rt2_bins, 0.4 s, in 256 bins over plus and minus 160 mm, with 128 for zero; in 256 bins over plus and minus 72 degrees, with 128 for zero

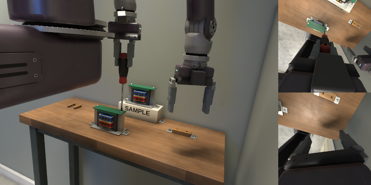R 387 -321 146, -1 0 -100, 48 -88 0, 94. L 393 -96 253, 3 0 -100, 22 -98 0, 31. Base. Camera -141 -394 323, 88 39 -27, 42 -90 7

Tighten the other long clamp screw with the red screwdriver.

0 128 128 128 128 128 128 0 128 130 128 128 128 42 251 128 128 128
